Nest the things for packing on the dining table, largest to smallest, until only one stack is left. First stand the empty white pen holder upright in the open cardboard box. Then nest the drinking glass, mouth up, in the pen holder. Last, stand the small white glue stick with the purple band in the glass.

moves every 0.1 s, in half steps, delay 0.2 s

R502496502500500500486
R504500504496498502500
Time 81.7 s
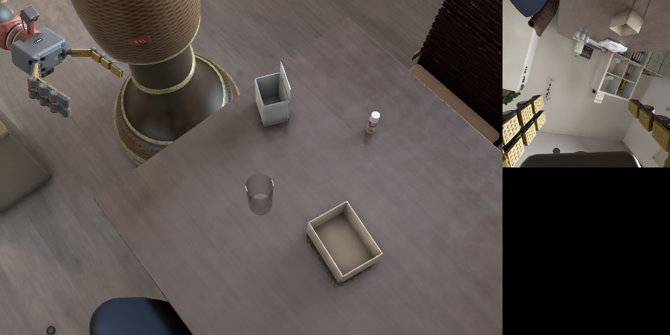C566 R415711385582507443551538577132e379614472

R509502509492494503500
R517508513486488505500
R525514516479482506500
R530518521473478508500
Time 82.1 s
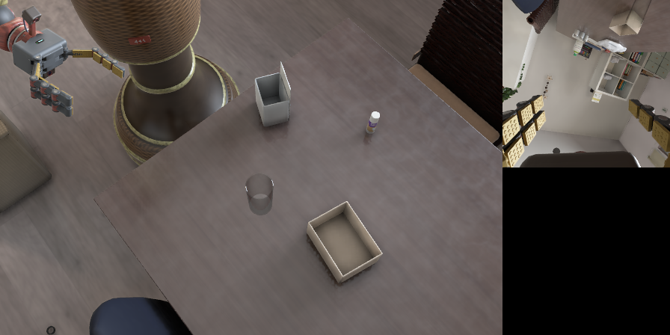C566 R416712386583506444548541577131e379615471

R532518521471476510500
R532520523469476510500
R534520523469476510500
R534520525469474510500
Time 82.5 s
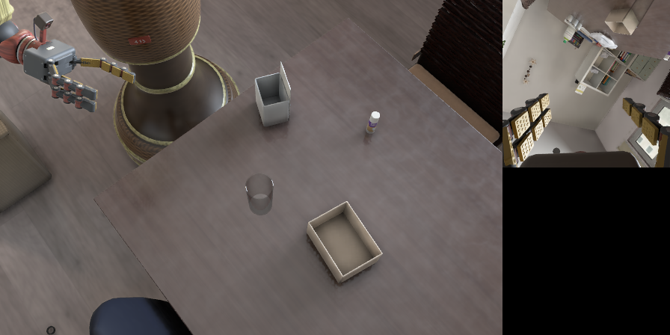C566 R423717390591502459532560573118e378621463

R534518523471474510500
R532520525471476510500
R532520523469476510500
R534520523469476510500
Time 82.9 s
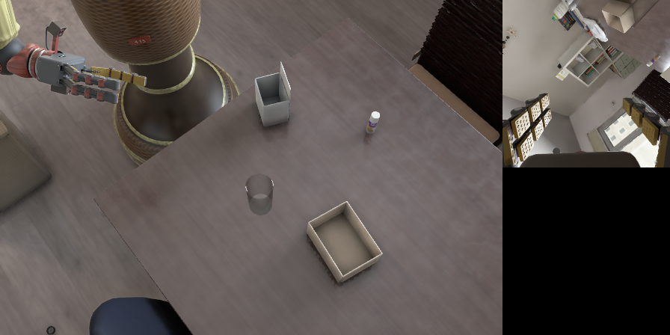C566 R428721393596501473517575564118e378625459

R532520523471476510500
R532520523471476510500
R532522523469474512500
R532520523469474512500
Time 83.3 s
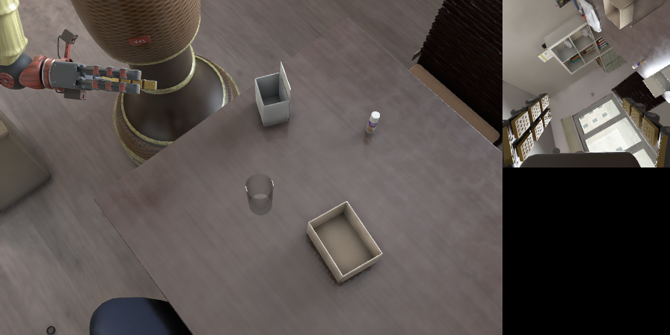C566 R436726398599504491500589546118e381630453

R532520523471476510500
R532520523471476510500
R532520523469476510500
R532520523469476512500
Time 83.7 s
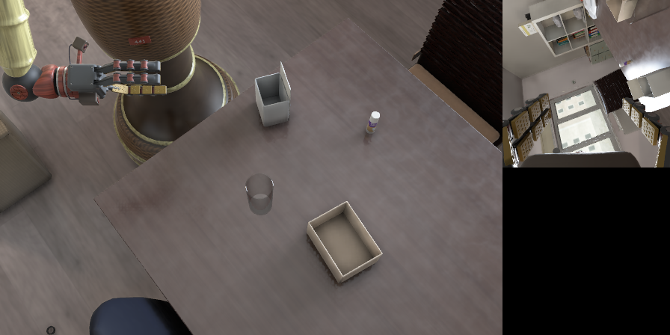C566 R441730402599510505489595528118e384632451

R532522523471476512500
R532520523471476510500
R530520523469476510500
R530520523469476510500
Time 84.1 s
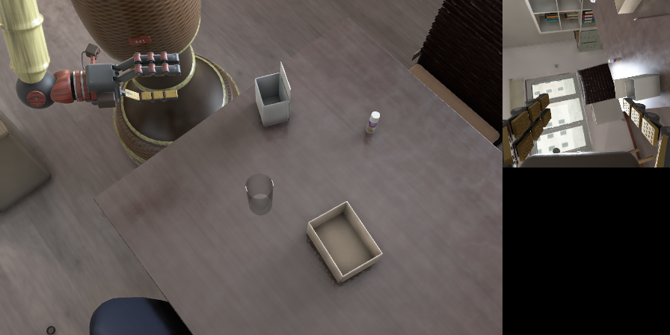C566 R448735406596520519479598504118e390632450

R530520523469476512500
R530522523471476512500
R530520521471476510500
R528522520471476510500
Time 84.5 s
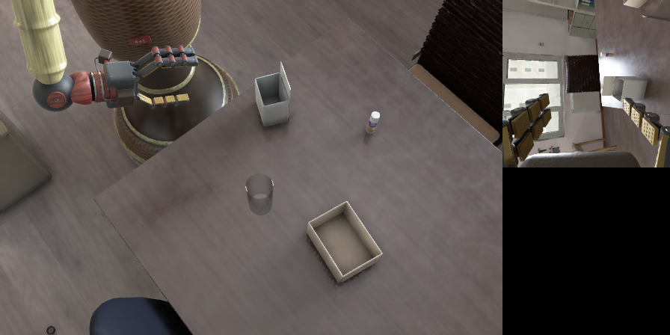C566 R454740410590532529474594479118e396632450

R528520520469476510500
R528520522469476512500
R530520523469476512500
R530520521469476510500
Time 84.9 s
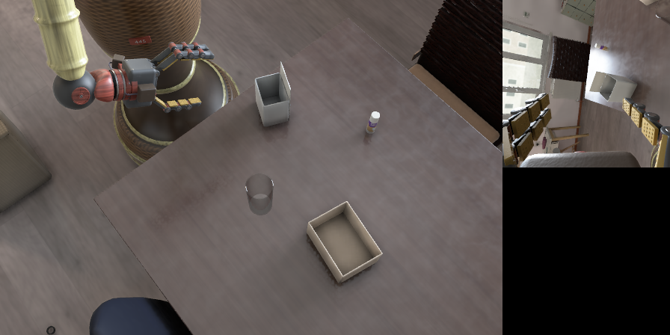C566 R461745414582545536473585455118e402630452

R528520520469476510500
R526522520471476510500
R528520520471476510500
R528520520469476510500
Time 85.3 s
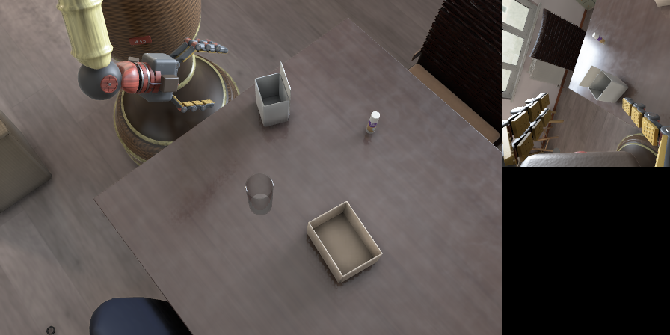C566 R467750417572558538477572434118e409627456

R528520520469476510500
R526520520469476512500
R526520520469476512500
R528518520469476510500
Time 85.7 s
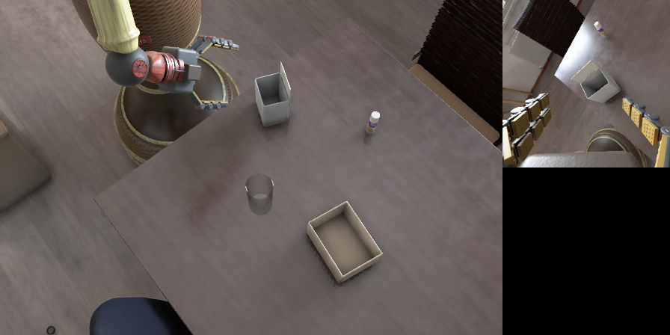C566 R473755421561571536486554417118e415624461

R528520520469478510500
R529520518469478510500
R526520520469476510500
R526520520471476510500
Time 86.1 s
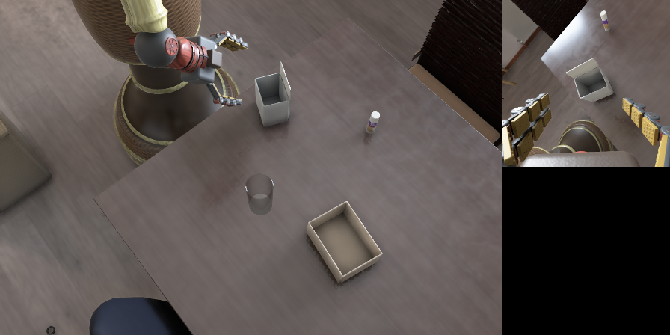C566 R480760425549582529497534406118e421622468

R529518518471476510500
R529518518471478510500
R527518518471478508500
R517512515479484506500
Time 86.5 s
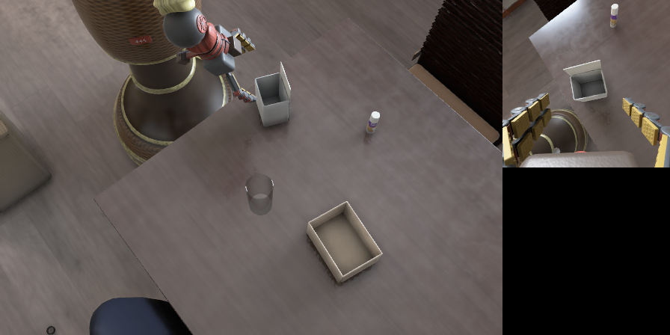C566 R487765429538591517514512402118e428620476

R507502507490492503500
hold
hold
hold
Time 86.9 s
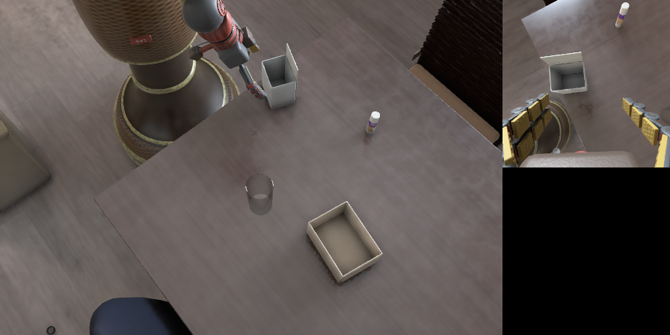C566 R489767430534593511522504402118e430620478

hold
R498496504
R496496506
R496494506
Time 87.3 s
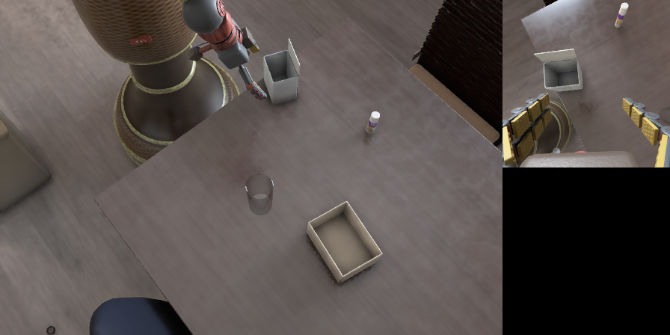C566 R489767430534593511522504402118e430620478

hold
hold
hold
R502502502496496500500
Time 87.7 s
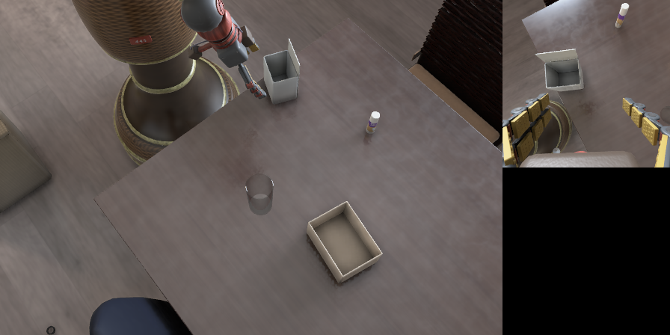C566 R489767431534593511522504402118e430619479

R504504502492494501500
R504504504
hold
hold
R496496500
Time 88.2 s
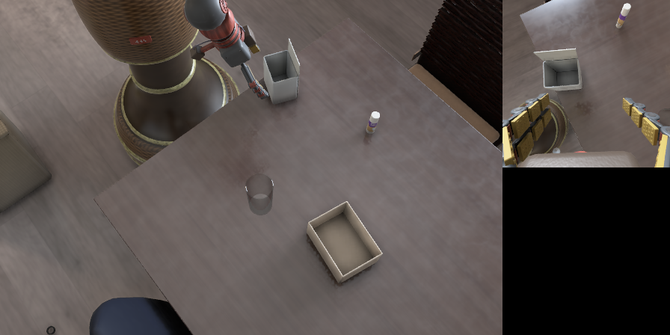C566 R490768431533594509524500403118e431620480

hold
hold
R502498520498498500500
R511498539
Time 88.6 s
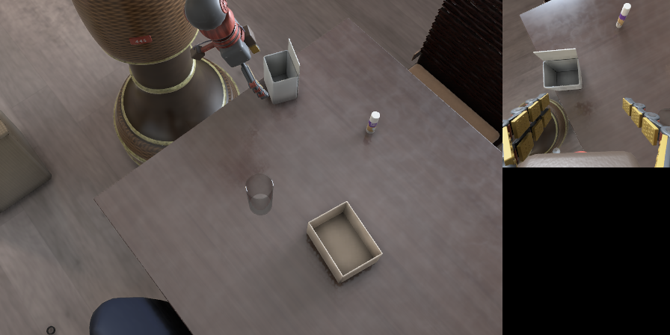C566 R490768431533594509524500403118e431620479

R519498566498496500500
R526502576500494500500
R528522573
R532544555500496500500
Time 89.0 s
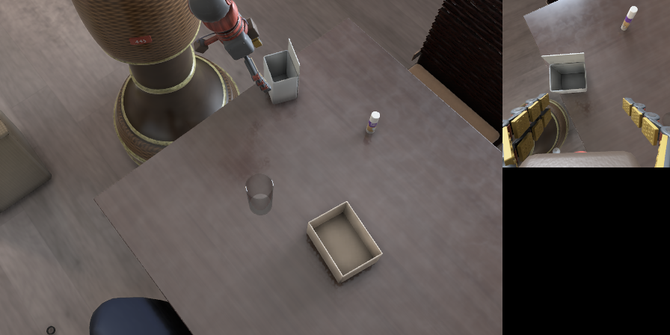C566 R493768439533594508526499403118e432618485

R529566532
R529574514
R523570508
R517558507500500498467
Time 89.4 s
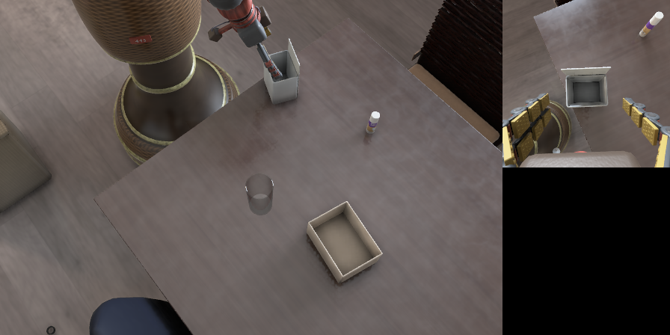C566 R499776449532594509528499404118e437623485

R511542507
R508530505
R504512502
hold
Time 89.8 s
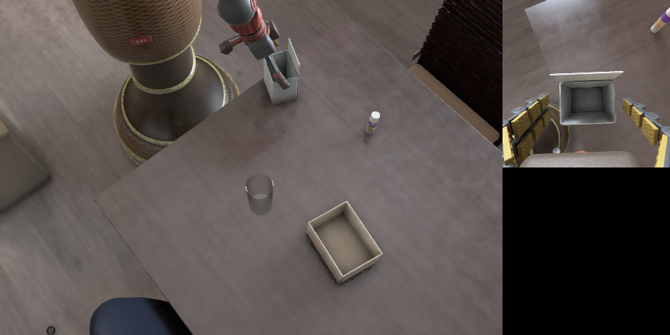C566 R503790450532594509529500404118e444632481

R498496502
hold
hold
hold
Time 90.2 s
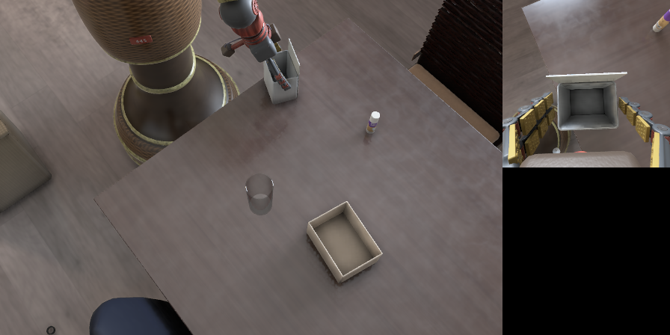C566 R504791450533594509528499404099e445634481

hold
hold
R498498504500500500494
hold
